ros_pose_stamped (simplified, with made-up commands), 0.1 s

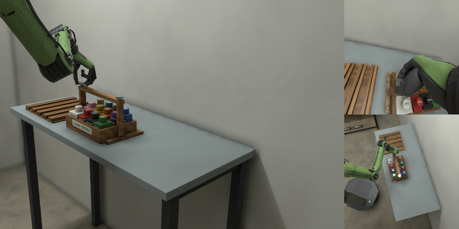R 477 -395 182, 12 14 -98, 15 -98 -12, 25, tips 16 25 125, 24 64 125, 7 65 125, -10 40 61. Base. Camera -1087 -492 557, 93 -18 -32, -17 -98 4
pose: {position: {x: 0.4772, y: -0.3950, z: 0.1822}, orientation: {x: -0.993, y: -0.070, z: -0.066, w: 0.064}}
gripper: {position: 0.0249}
thumb: {thumb_x: 0.0163, thumb_y: 0.0247, thumb_z: 0.1253}
index: {index_x: 0.0236, index_y: 0.0639, index_z: 0.1249}
middle: {middle_x: 0.0069, middle_y: 0.0653, middle_z: 0.1246}
ring: {ring_x: -0.0102, ring_y: 0.0404, ring_z: 0.0607}
base: {forward: 0.0000, left: 0.0000, turn_left: 0.000}

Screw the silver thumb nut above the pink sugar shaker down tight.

pose: {position: {x: 0.4780, y: -0.3937, z: 0.1818}, orientation: {x: -0.966, y: -0.257, z: -0.025, w: 0.018}}
gripper: {position: 0.0316}
thumb: {thumb_x: 0.0153, thumb_y: 0.0217, thumb_z: 0.1243}
index: {index_x: 0.0236, index_y: 0.0689, index_z: 0.1249}
middle: {middle_x: 0.0069, middle_y: 0.0693, middle_z: 0.1246}
ring: {ring_x: -0.0102, ring_y: 0.0404, ring_z: 0.0627}
base: {forward: 0.0001, left: 0.0000, turn_left: 0.000}
